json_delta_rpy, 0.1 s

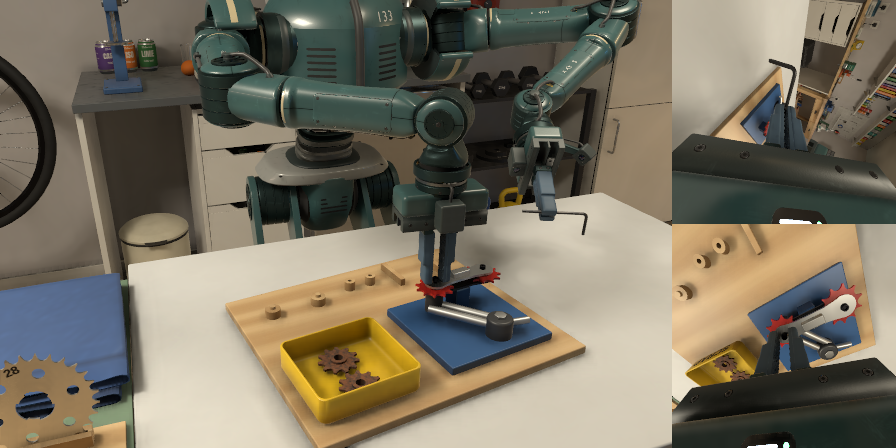R 567 -48 888, 0 0 -100, 12 99 0, 14. L 515 160 926, 80 -35 -49, 45 -19 87, 3. Base. Camera 1187 -393 1271, -87 29 -41, 32 95 -1

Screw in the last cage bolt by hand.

{"right": {"rotation": {"roll": 0.0, "pitch": 0.0, "yaw": -8.2}, "grip": 0.00}, "left": {"grip": 0.00}}
